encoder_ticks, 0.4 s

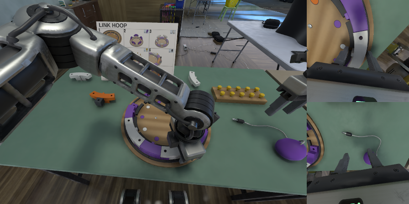R joints 103 84 -96 114 -86 96 22, 360 -390 132, 0 -1 -100, 15 -99 1, 54. L joints 100 -4 -108 109 -87 69 36, 264 -77 34, 0 0 -100, -97 -26 0, 54. Torso joints 345. Base. Head 2 47. Camera 120 2 417, 68 2 -73, 3 -100 0
3220,2999,960,3341,1068,3142,2294,54,3183,2003,822,3291,1061,2837,2457,54,345,0,0,2048,2067,2583

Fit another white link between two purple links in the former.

3209,2956,962,3319,1070,3121,2315,54,3206,2021,850,3304,1090,2857,2455,54,345,0,0,2048,2066,2583
